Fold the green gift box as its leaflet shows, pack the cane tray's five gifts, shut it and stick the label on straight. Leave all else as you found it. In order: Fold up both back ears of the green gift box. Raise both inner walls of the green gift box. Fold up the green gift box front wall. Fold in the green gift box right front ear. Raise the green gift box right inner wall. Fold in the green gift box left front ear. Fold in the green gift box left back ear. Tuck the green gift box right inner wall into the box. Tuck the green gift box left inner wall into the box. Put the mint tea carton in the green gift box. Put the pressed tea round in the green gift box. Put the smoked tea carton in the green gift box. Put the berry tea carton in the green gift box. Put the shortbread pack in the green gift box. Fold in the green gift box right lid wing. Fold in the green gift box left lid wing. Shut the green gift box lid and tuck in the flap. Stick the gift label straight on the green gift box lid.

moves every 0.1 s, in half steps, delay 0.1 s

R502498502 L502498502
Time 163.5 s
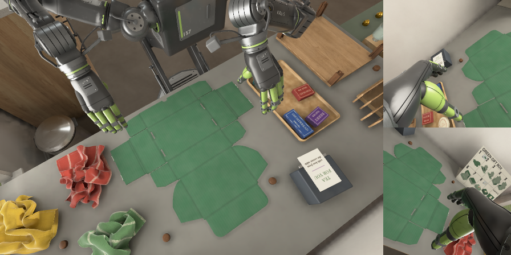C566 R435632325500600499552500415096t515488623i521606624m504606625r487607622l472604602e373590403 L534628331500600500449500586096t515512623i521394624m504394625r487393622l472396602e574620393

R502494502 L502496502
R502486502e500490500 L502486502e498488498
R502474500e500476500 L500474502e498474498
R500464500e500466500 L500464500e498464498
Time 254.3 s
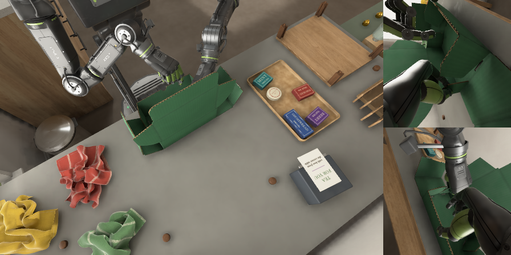C566 R472662369507597479593486466029t515516624i515578625m507544575r491540566l479539559e383657370 L505670352538574444583501556000t514459624i516447626m507455562r490457556l478458551e531636462

R514516471
R520500465
R520498468 Lt506480492
R511498479
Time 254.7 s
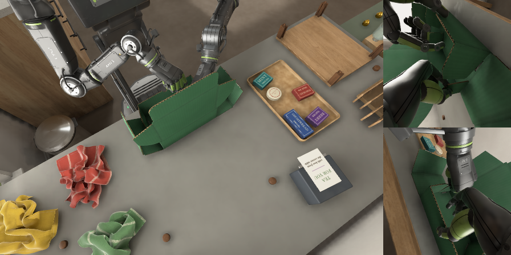C566 R476666363507597479593486467030t515515624i515578625m507544575r491540566l479539559e382656369 L505670352538574444583500556000t515459624i516447626m507455562r490457556l478458551e531636463

R503498492
hold
Rt499502500
Rt499503500 L499506502500500500500
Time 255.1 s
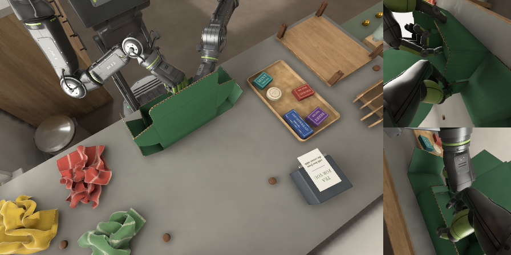C566 R477666361507597479593486467031t515514624i515578625m507544575r491540566l479539559e383656368 L505670352538574444583500556000t515459624i516447625m507455562r490457556l478458551e531636463

L498508503489500491500
L497510505477500483500
Rt499504500 L495510504472500480500
L495510504472500477500
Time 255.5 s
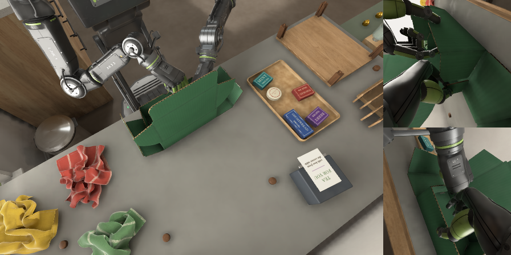C566 R477666361507597479593486467031t515515625i515578625m507544575r491540566l479539559e383656368 L505670352543564436583501556000t515459624i516447625m507455562r490457556l478458551e528638466

L495510504470500476500
Rt500503499 L496510502471500479500
L499510502482498487500
L499512502
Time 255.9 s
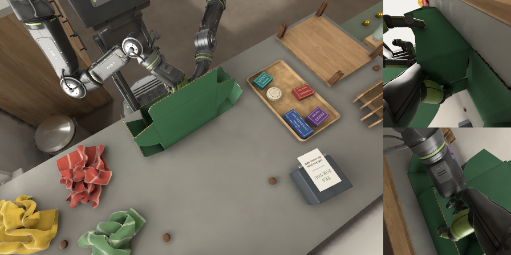C566 R477666361507597479593486467029t515516624i515578625m507544575r491540566l479539559e383656368 L505671352551542425583501556000t515459624i516447625m507455562r490457556l478458551e519644474

L499514502499500497500
Rt500501500
hold
hold
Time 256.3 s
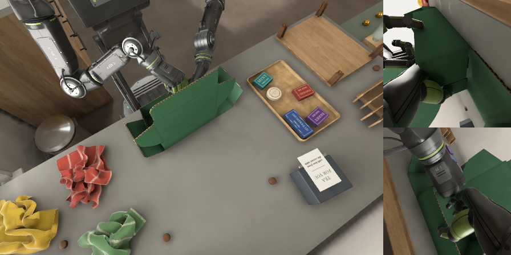C566 R477666361507597479593486467028t515517624i515578625m507544575r491540566l479539559e383656368 L505671352551542425583501556000t515459624i516447625m507455562r490457556l478458551e518645474

R492456497507486504500
R479418492512474507500t500500501
R456424468514468509500t500499500
R434448444514466509500t500498500
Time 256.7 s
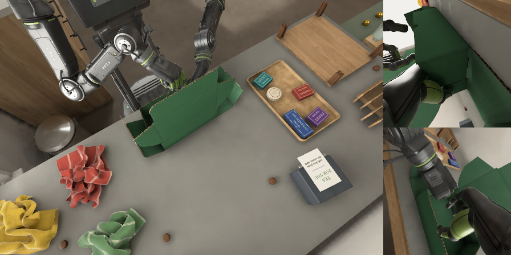C566 R474655360506599484597490478028t515517624i515578625m507544575r491540566l479539559e385653363 L505671352551542425583501556000t515459624i516447625m507455562r490457556l478458551e518645474

R422460429516466508500
R419464425516468508500
R419468425514468509500
R420472428511468509500
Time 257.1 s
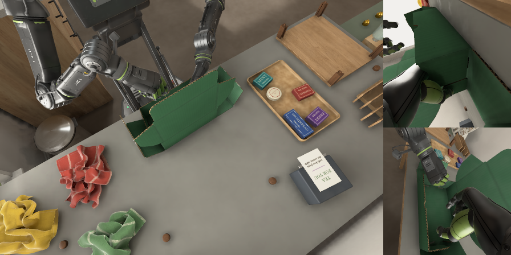C566 R457647346502600495600498502030t515516624i515578625m507544575r491540566l479539559e373645350 L504671352551542425583501556000t515459624i516447625m507455562r490457556l478458551e518645474

R425476431505470515500
R428482434499470521500
R431488437495470523500
R432492438493470522500e473450468
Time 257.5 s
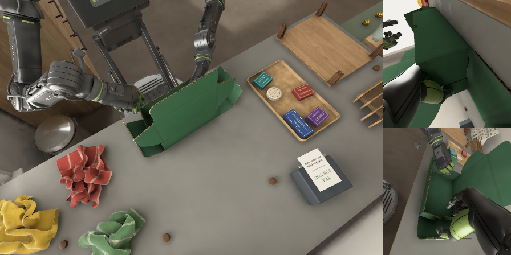C566 R440643332491600496596510525030t515516624i515578625m507544575r491540566l479539559e362634341 L504671352551542425583501556000t515459624i516447625m507455562r490457556l478458551e518645474

R432492438493470522500e466440467
R436490443494472520500e464432468 Lt507479491
R460494465497482512500e477454481
R486498489e493482493
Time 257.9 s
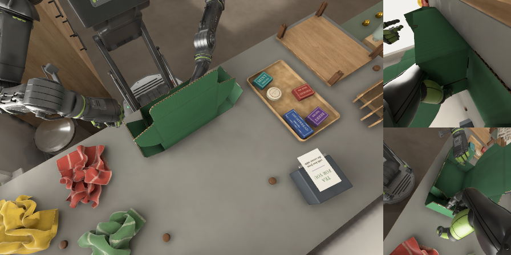C566 R426642319478597489587525543030t515516624i515578625m507544575r491540566l479539559e355622334 L504671352551542425583501556000t515459624i516447625m507455562r490457556l478458551e518645474

R500498500499500502500
hold
hold
R502500501
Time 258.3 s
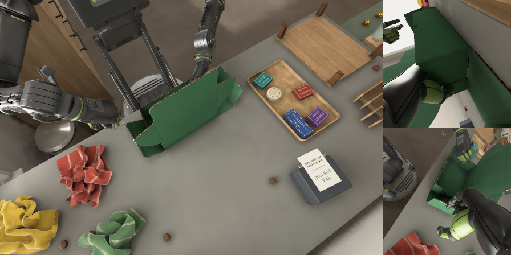C566 R425641319477597488586526544030t515516624i515578625m507544575r491540566l479539559e354619333 L504671352551542425583501556000t515459624i516447625m507455562r490457556l478458551e518645474

hold
Rt500495501i501506501m499500507r499500503
Rt500486502i503516502m498506527r499500519l501497509
Rt500478500i505521500m498531545r497521547l500506533
Rt501478498i505518499m498554541r495554551l496535547
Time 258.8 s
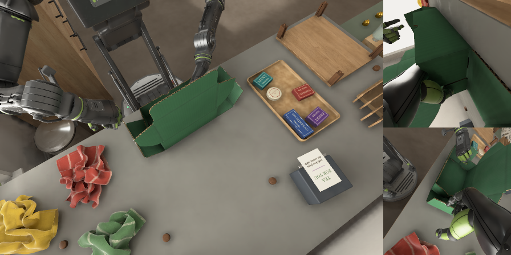C566 R425642319477597488586526544046t514506626i516590627m506545593r490538578l479536565e354620334 L504671352551542425583501556000t515459624i516447625m507455562r490457556l478458551e518645474

Ri504513497m499549523r498558535l491564533
Rm501529505r500542509l495554512
Rm500516499r502522499l497529496
Ri500501500r501511498l500512494
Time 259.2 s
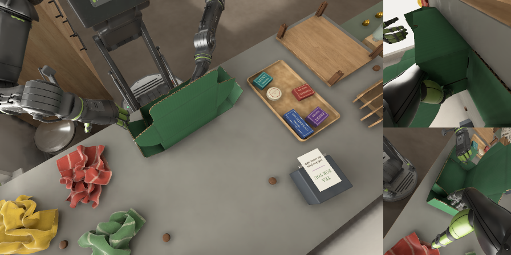C566 R425642319477597488586526544096t515488623i521606624m504600625r487600623l473597606e354620333 L504671352551542425583501556000t515459624i516447625m507455562r490457556l478458551e518645474

Rt500499500m500506500l499507496
hold
Rt500503501i500496501m500495500r500497500l500499501
R499502487506496490500t500513501i500488501m500488500r500488500l500492505
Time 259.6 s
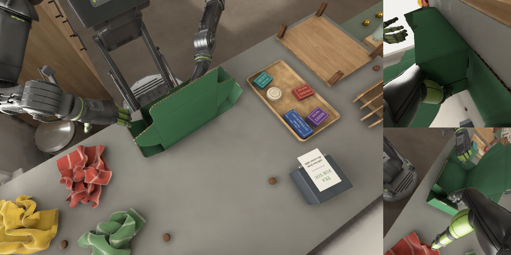C566 R425642319477597488586526544096t515488623i521606624m504606625r488606622l472604602e354620333 L504671352551542425583501556000t515459624i516447625m507455562r490457556l478458551e518645474

R497508472514492478500t500513501i500487501m500488500
R495512464518490471500t500512500i500488500m500488500r500489500l500493504
R495514464516490470500t499511500i500488500m500488500r500489500l501492503
R494516468516492470500t500513500i500488500m500488500r500488500l501491503
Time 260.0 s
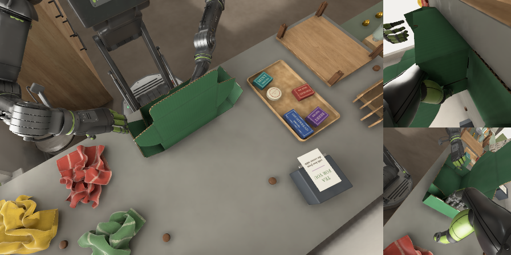C566 R425644313494600497586507551073t515503624i521590625m504591625r488592622l472595607e352621335 L504671352551542425583501556000t515459624i516447625m507455562r490457556l478458551e518645474

R495520473516494470500t500504500i500499500m500496500r500493500l500493501 L501512503
R495526482519496470500t501514499i500494500m500497500r500494500l499494500
R493532489519500470500t500503500m500495500r500495500l499498499
R494536494519502470500t500503500i500495500m500495500l500497498
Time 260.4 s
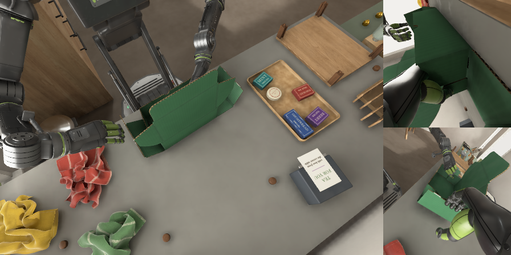C566 R425650308519597512582477553049t516517624i521580625m504582625r488581622l473582610e350626340 L504671352551542425583501556000t515459624i516447625m507455562r490457556l478458551e518645474

R497538498518500471500t499497500i500500499m500498500r499500500l500501499
R503556502518500471500i500501500
R512578510517500473500t500498500i500502500m500501500r500502500l500502500
R529562521512500481500m500501500
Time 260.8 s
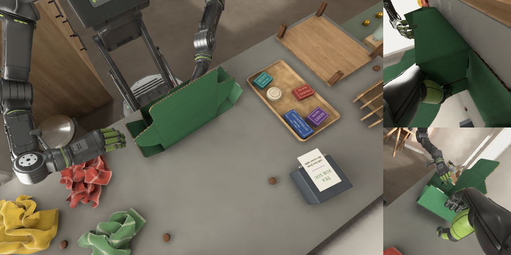C566 R425660309538589524575455549051t515514624i521580625m504580625r487580622l473582609e351632343 L504671352551542425583501556000t516459624i516447625m507455562r490457556l478458551e518645474

R546524532
R555496537506500490500
R558486539515500481500t500499500i500501500m500501500r500501500l500501500
R558486539517500477500
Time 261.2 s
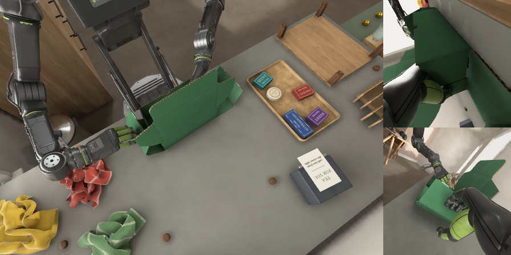C566 R435664315547583530569444545052t515513624i521580625m504581625r488581622l473583609e356638347 L504671352551542425583501556000t516459624i516447625m507455562r490457556l478458551e518645474

R558490539512500481500
R556490538
R553488536499500502500
R543492529496500507500e507502500
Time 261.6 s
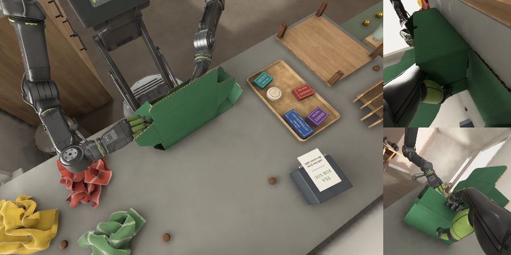C566 R448662323555575536563434541053t515513624i521581625m504581625r488582622l473584609e362644351 L504671352551542425583501556000t516459624i516447625m507455562r490457556l478458551e518645474

R534494524495500508500m501501500
R525500516489500517500
R519510512482500524500i500498500m500498500r500498500l500498500
R510514506481500526500t500509500i500496500r500494500l500494500
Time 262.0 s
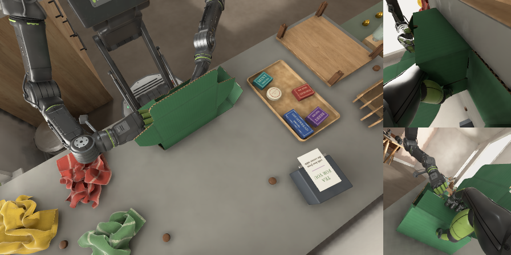C566 R454661327547583531569444545055t515511624i521581625m505582625r488582622l473584609e364643350 L504671352551542425583501556000t516459624i516447625m507455562r490457556l478458551e518645474

R504512505486500522500
R502510504487500520500i500497500m500498500l500496500
R503510502488500519500t500506499i500496499m500495499r500497500l500497500
R503508502489500517500i500495499m500495499r500497500l500497500
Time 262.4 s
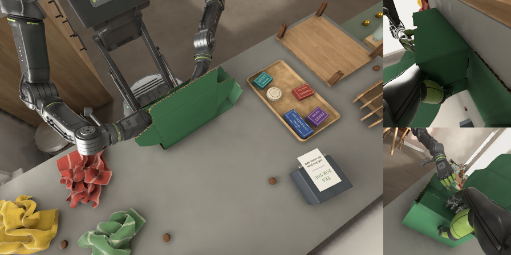C566 R455664328532592521577462551046t515518624i521578625m504580625r488576622l473578609e364641347 L504671352551542425583501556000t516459624i516447625m507455562r490457556l478458551e518645474

R502510501489500517500t501504500m500495500r500497500l500497500
R502510501487500518500t501504500i500497500m500496500r500497500
R500508500487500518500i500497500l500498500
R499504502493500512500t500504499i500496500m500497499r500497500l500497500
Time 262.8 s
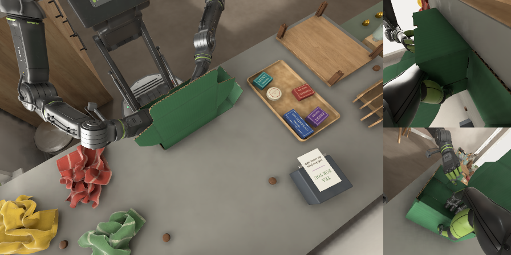C566 R455667328520597512582477553038t515521624i521574625m504575625r488572622l472575609e365639345 L504671352551542425583501556000t516459624i516447625m507455562r490457556l478458551e518645474

Rt500504499m500497500l500497500
Rm500497500r500498500
Rt500504500i500497500m500497500
R500502500l500499500 Lt505479491
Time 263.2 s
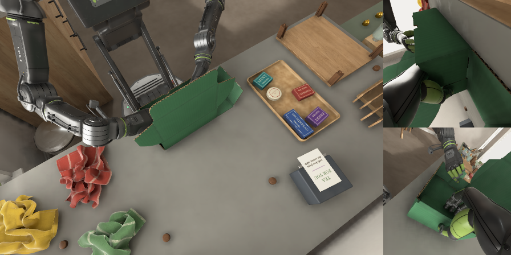C566 R455667328516598510582481553035t515522624i521572625m504574625r488570622l472571609e366638344 L504671352551542425583501556000t516459624i516447625m507455562r490457556l478458551e518645474

R499510502490502496500t500505500m500497500
R499522502481504493500i500497500m500496500r500498499l500498500
R498522503474506488500i500496500l500498500
R498514503470506484500t500504500i500496500m500497500r500499500l500497500
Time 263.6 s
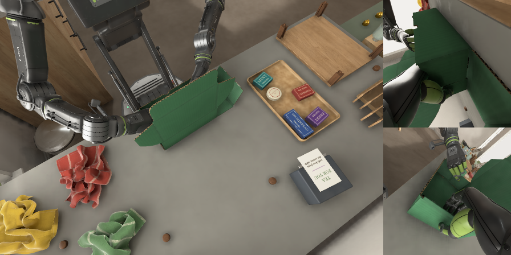C566 R455670327521598498583483553029t515526624i521570625m504570625r488569621l472570609e361640347 L504671352551542425583501556000t515459624i516447625m507455562r490457556l478458551e518645474

R498508503467506481500t500504499i500495499m500497499l500497500
R499506502467508481500t500506499i500495499m500498500
R499506502468508482500t501507498i499494499m500498499r500499500l500498500
R497508501468508482500t501508498m500498500
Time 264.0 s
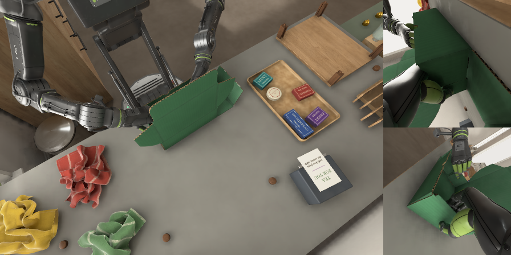C566 R455671327533591475583484553024t515528624i521567625m504568625r488568622l472567609e353642354 L504671352551542425583501556000t515459624i516447625m507455562r490457556l478458551e518645474

R499508502467508481500t501508498i499494499r500499500
R500510500467508481500t501508499i500493499m500498500r500498500
R501510498468508482500t501510498i500492498m500498499l500499500
R499512497468506482500t501511497i500491498m500497499
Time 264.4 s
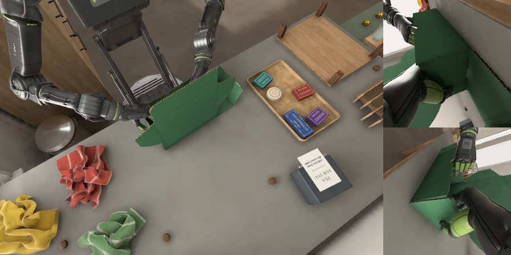C566 R454672327541579455584485552021t515530623i521567625m504566624r488567622l472566609e347644360 L504671352551542425583501556000t515459624i516447625m507455562r490457556l478458551e518645474

R501510498479504489500t502512497i500490498m500496499r500498500l500498500
R499506497490502496500
Rt503513496i500489497r500498499
Rt503515496i499488497m500496499r500498499l501499500
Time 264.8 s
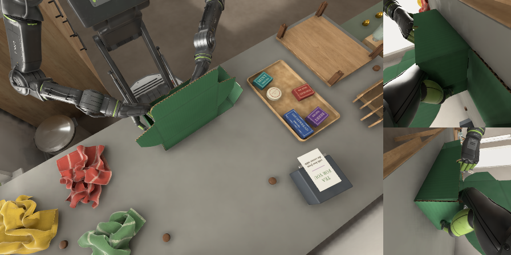C566 R454672327545570445585486551018t514532623i521566625m504565624r488565621l472564609e344646366 L504671353551542425583501556000t515459624i516447625m507455562r490457556l478458551e518645474

Rt503516495
Rt504517495i499488497m500495499
R502504497t504519494i500487496l500499500
hold
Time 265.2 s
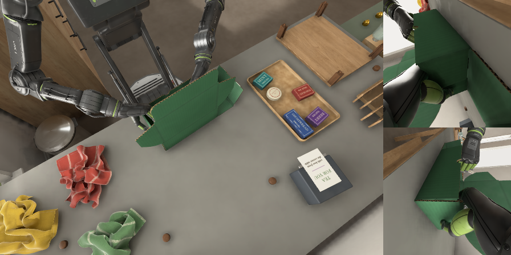C566 R454672327545570445585486551017t514532623i521564625m504564625r488563621l473563609e344646366 L504671353551542425583501556000t515459624i516447625m507455562r490457556l478458551e518645474

R499512494t505521493i499485496m501494498r500499500l500498500
R494522491
R494526491t506522492i499484495m500493497r500498500
R497530493t507521492i500484494m500491497r500497499l500498500
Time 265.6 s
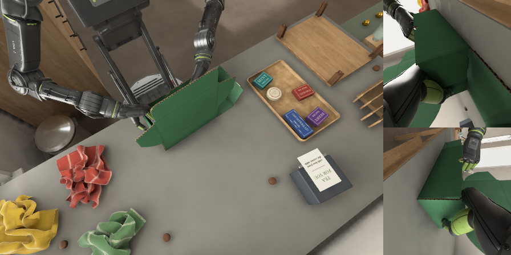C566 R453674326546569444584485552009t512537622i520561625m504562624r488563621l472563609e343645366 L505671353551542425583501556000t515459624i516447625m507455562r490457556l478458551e518645474

R499534494
R498538496t506523490m501494498r500498500
hold
R499536497t507524489r500498500l501496499
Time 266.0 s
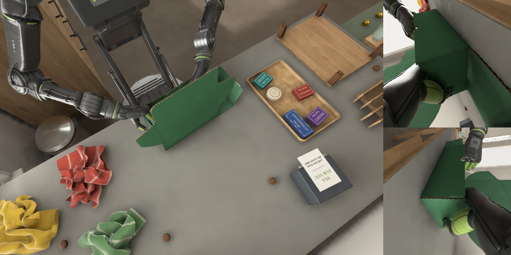C566 R453675326545569444585486551003t510539621i521556623m505559623r488562621l472563610e343645366 L505671353551542425583501556000t515459624i516447625m507455562r490457556l478458551e518645474

Rt508524489i499490496m500495498r500497499
Rt508525488i499489496
R499534497t509526488
Rt509527487i500488495r501497499l501496499
Rt508524489i500489496l501497499
Rt503510496i500496498m500498499r500499500l500499500
Rt500501500i499500500m500499500r499500500l500499500
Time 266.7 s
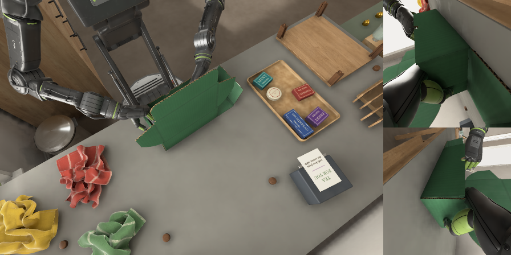C566 R453675326545570444585486550003t510539621i521556623m504559623r488562621l472564609e343646366 L505671353551542425583501556000t515459624i516447625m507455562r490457556l478458551e518645474

Rt500501500l500499500
Rt501501500i500499500m500499500
hold
Rt502504499
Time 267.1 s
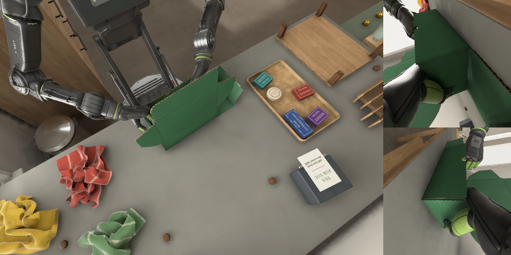C566 R453676326544572446585486550006t508536622i520556623m504559624r487562621l471564610e343646366 L505671353551542425583501556000t515459624i516447625m507455562r490457556l478458551e518645474

Rt507499502i501505502m500503502r501498501l501498500
R498518496t508509498i500499500m500500501r501495501
R498510499t508521493i500492497m500496499l501497499
R498508499t506525489i500488495m500494497r500495498l501497499
R500508500t505521491i500493497m500496498r500494498
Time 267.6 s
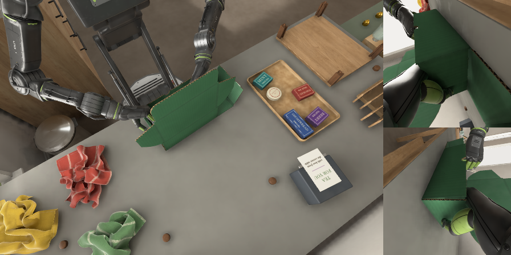C566 R453676326544572446585486550006t512537623i520556624m504559625r488560623l472563610e343646366 L505671353551542425583501556000t515459624i516447625m507455562r490457556l478458551e518645474

Rt505519493i500494498
Rt504517494i499495499m500497499r501495498
Rt504514495i500496499m500498499l500498500 Lt505482493i504518492
Rt503512496i500498499m500499500r501496498 L499508502t502492497i501508497
Rt503509497i500499499r500497499 L498502503t500501500i500499500
Rt503507498i499500500m500500501r500498499 L494486510505498503500t500503500i500497500
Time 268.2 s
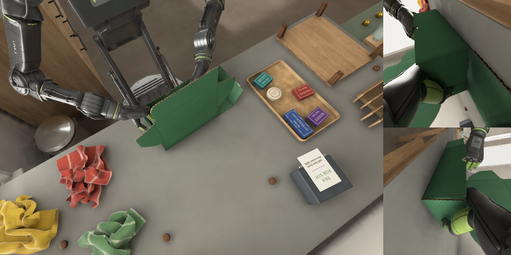C566 R453676326544571445585487551006t513536623i521556624m504559624r488560622l472562610e343646366 L504671353551542425583500556000t515460624i516447625m507455562r490457556l478458551e518645475

L488470516516496512500t500504500i499495500
Ri500499500m500499499r500497499 L488460516522496518500t500513500i499486500m500501504r500502503l500502503
Rt502507498m500499499 L490460515525496520500i499488500r500503504l500501503
Rt502506498r500498499 L497464512527498522500t500508500m500501508r500502506l501502506
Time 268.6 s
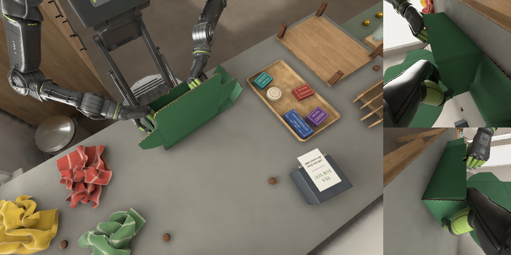C566 R453676326544571446585486551007t513536623i520557624m504559625r488560622l472563610e343645366 L502666356549553431581501558002t515465624i516441625m507455563r490458557l478458551e522642474

Rt502507498 L499468509526500523500m500500505l501500504
L503470507526500523500m500499504l500500503
Rt502509498 L504468505526500523500m500500502r500500502l500500502
L504468505526500523500m500500502r500500502
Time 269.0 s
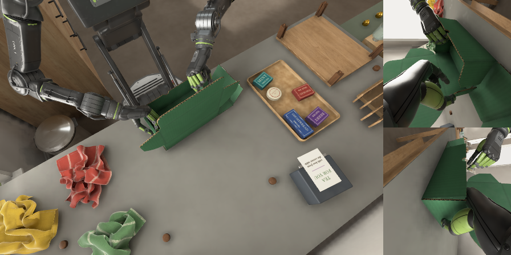C566 R453676326544571446585486551007t513536623i521556624m504559625r487560622l472562610e343645366 L502659359537575445581503559015t515474624i515432625m507456571r490460563l478460557e532634466

Ri500498500 L504470505524500525500t500504500i500497500m500500502r500500502
Rt502508498i500499500 L514476511523502527500t500511500i500490500m500500502r500500502l501500501
Rt502506498 L526484519521504527500t500510500
Rt501504499i500501500r500499500 L532490520518504528500
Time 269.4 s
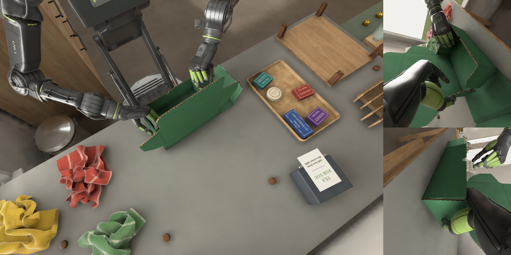C566 R453676326544571446585486551006t513536624i521556624m504559625r487561622l472562610e343645366 L504654362521589460581507559024t515480624i515426625m507456573r490460565l479460558e537628463

Rt501503499m500500501 L534492521517504530500m500500501l500501501
Rt501503499 L537494523517502530500
Rt503502499i500501500r500498499 L543496525518502528500
Rm500500499 L556506531518502528500
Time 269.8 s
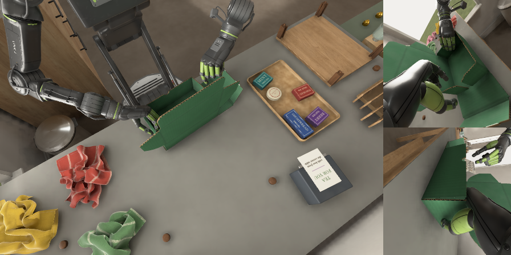C566 R453676326544571446585486551008t513535624i521557624m504559625r487561622l472562610e343645366 L510653367503595470580515558030t515484624i515422625m507456574r490460566l479461559e540624465

L569518537515500528500
Rt502505499i500499500m500499499 L563538531513500525500
Rt502510497i500497499m500498499r500498499l500498499 L547556520510504518500
Rt503516495i500494498m500497499r500497499l501497499 L522562507508506510500
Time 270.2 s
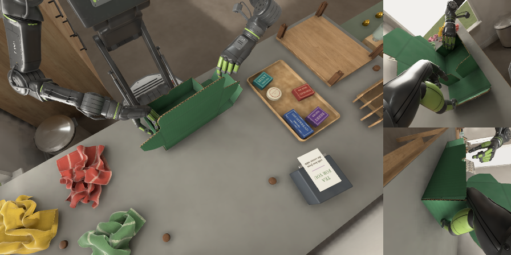C566 R454676326544571446585486551009t514535623i521558624m504559625r487560622l472562610e343645366 L523657374484597481576525560030t515484624i515422625m507456574r490460566l478461560e540622468

Rt503514495 L504560498503508502500
Rt503513496i500497499l500498500 L496538495
Rt503511497l500499500 L497514498
Rt503510497i500498499
